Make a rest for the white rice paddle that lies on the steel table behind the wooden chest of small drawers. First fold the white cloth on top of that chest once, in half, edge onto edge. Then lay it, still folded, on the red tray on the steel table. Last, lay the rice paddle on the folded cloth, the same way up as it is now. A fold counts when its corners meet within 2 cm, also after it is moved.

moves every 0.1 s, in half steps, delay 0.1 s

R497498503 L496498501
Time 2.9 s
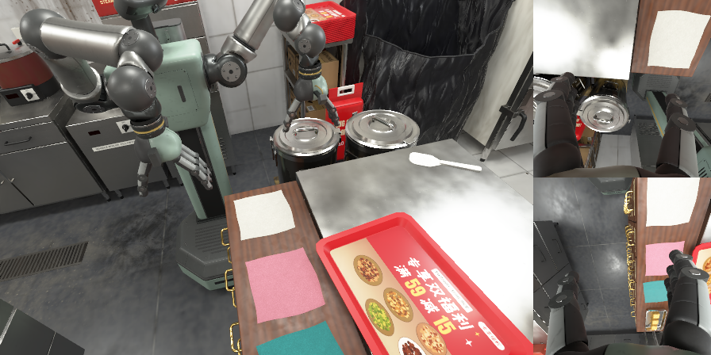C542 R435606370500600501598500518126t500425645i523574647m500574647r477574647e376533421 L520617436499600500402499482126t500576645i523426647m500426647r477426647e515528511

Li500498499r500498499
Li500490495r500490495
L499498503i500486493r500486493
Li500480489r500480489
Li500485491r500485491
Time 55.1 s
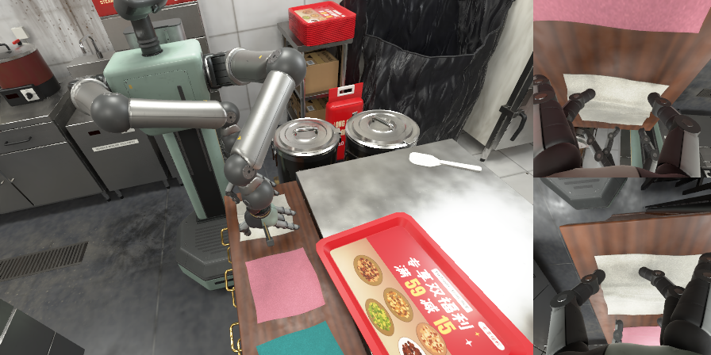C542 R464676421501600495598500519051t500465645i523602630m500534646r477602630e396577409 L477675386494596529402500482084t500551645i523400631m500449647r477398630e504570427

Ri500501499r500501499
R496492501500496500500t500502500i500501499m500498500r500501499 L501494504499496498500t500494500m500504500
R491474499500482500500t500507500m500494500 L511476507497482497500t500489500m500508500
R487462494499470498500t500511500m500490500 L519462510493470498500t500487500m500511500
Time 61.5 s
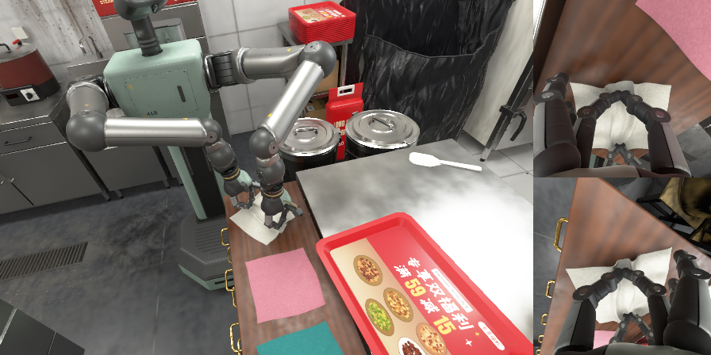C542 R465679417520598504575482563000t500494645i523578645m500505648r477578645e383584399 L488679391500600500423500436000t500505645i523420644m500494648r477416643e526574446

R511502513508530497500 L481502490500532500500i500502501
R513502512508530497500e504514500 L482502492501530502500
R515502512508530497500e508514504 L481502490501530502500
R514502510508528497500e508512504 L482502492500530500500
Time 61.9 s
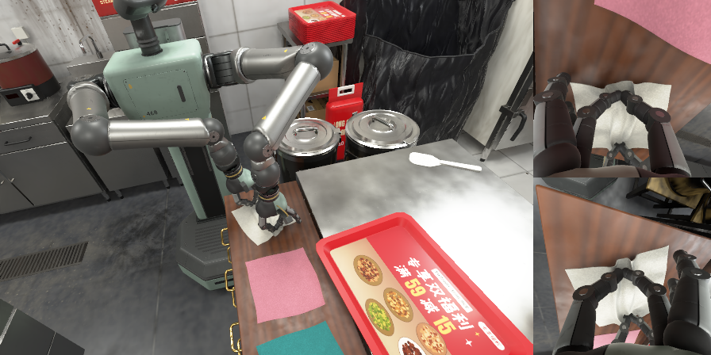C542 R468679419522597504587478544000t500494645i523578645m500506648r477578645e384587400 L484679389500600500411500455000t500505645i523422645m500494648r477416643e523574442

R512502508508526497500 L481502494500528500500
R511502507508526497500 L481504494500526500500
R510502505506524498500 L482502496500526500500
R512502504506522498500 L484502497500524500500
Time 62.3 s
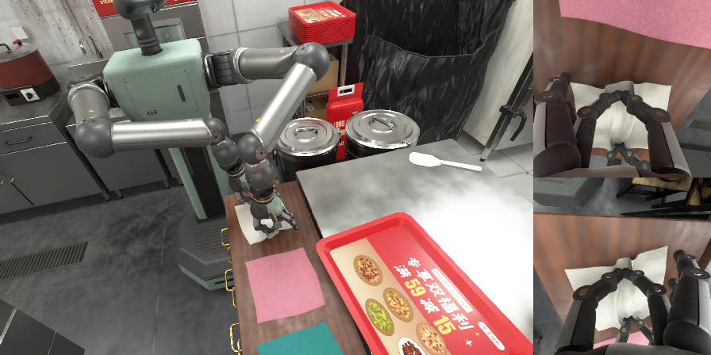C542 R471679420525597505593475525000t500494645i523578645m500506648r477578645e385589400 L481679387500600500403500474000t500505645i523422645m500494648r477416643e520572440

R510502503506520498500 L487502499500520500500
R505502502
L494502502500504500500
hold
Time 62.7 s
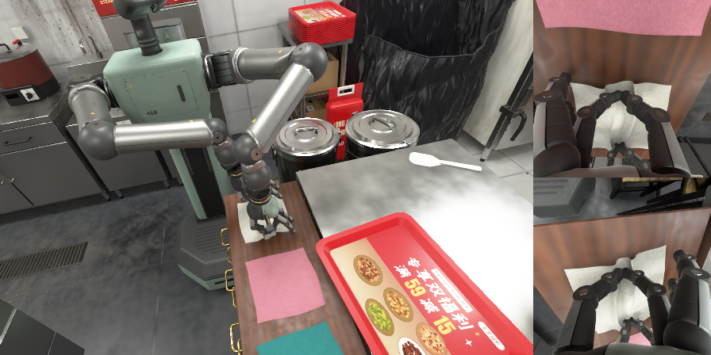C542 R473679421526597505595474516000t500494645i523578645m500506648r477578645e385591400 L479679387501600500401501483000t500505645i523422645m500494648r477416643e519572439

hold
R499494503 L498496501
R499486503 L499488503
R498478501t500511495i500499500m500482491r500499500 L497478503
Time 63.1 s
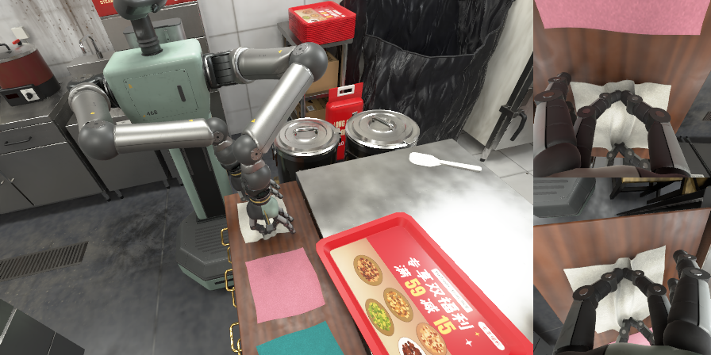C542 R473678421526597505595474516000t500494645i523578645m500506648r477578645e385591400 L479679387500600500401500484000t500505645i523422645m500494648r477416643e519572439

R496472501t500512494m500480490 L497472503
R496480501 L496480501
L498492501
L498498501
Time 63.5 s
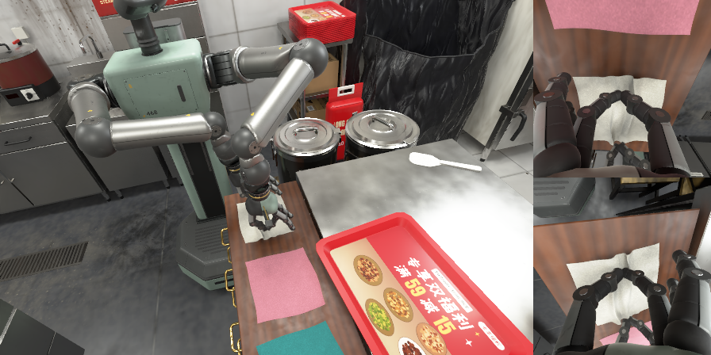C542 R473674421526596505595474516000t500494645i523577645m500506648r477577645e385588400 L479675387500600500401500483000t500505645i523422645m500494648r477416643e519570440

Rt500502499i500507497m500496498r500507497 Lt500499499i500490495m500504498r500490493
Ri500514493r500514493 Li500485491r500487491
R494492502498496501500t500500499i500513493m500498498r500513493 L501492502500496500500t500500499i500487492m500503498r500489493
R487476500494482502500t500495500i500512492m500503499r500512492 L508476505500480500500t500505499i500488492m500497499
